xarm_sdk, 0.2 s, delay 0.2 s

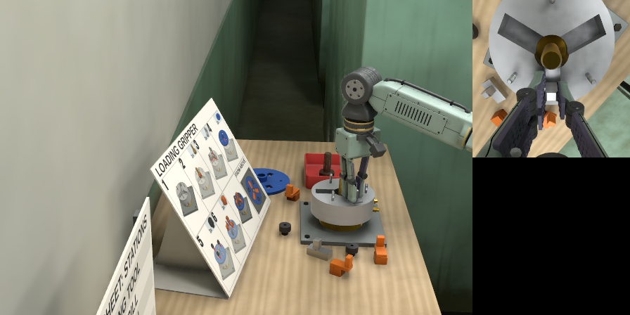R 563 308 971, 0 0 -100, -67 -74 0, 13. Base. Camera 289 1679 1656, 34 -85 -40, -93 -38 0
arm.set_servo_cartesian([563.0, 308.0, 970.7, 179.9, 0.2, -41.9])
arm.set_gripper_position(95)
base.move(0.0, 0.0, 0.0)

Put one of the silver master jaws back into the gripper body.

arm.set_servo_cartesian([563.0, 308.1, 965.9, 179.9, 0.2, -42.4])
arm.set_gripper_position(205)
base.move(0.1, 0.0, 0.0)
